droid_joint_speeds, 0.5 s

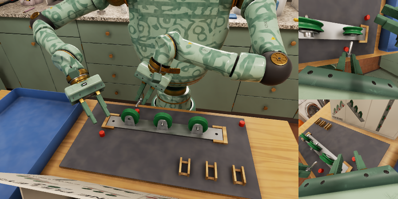R joints 40 66 -53 123 75 -43 16, 460 -191 81, 48 59 -65, 73 -67 -7, 35. L joints 71 13 -89 119 75 -91 124, 336 -90 65, 18 -42 -89, -19 -90 38, 16. Torso joints 332. Base. Camera 894 58 522, -76 -16 -62, -19 98 -2

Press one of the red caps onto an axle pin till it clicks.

[-0.20, -0.03, 0.06, 0.06, -0.56, -0.04, 0.43, 0.68, -0.02, -0.17, -0.01, -0.25, 0.09, -0.05, 0.26, 1.00, 0.000, 0.000, 0.000, 0.000]
